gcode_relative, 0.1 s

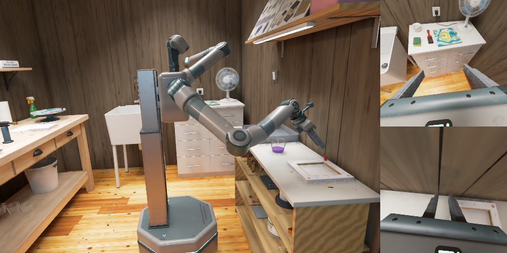R 762 -418 882, 63 -6 -78, -10 -100 0, 32. L 228 709 1143, 22 66 -72, 98 -17 14, 128. Base. Camera 44 -1502 1303, 6 97 -25, 100 -7 -5

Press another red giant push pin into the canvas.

T1 G91 G1 X-0.4 Y22.3 Z0.7 A0.0 B-0.5 C1.7 S31.6
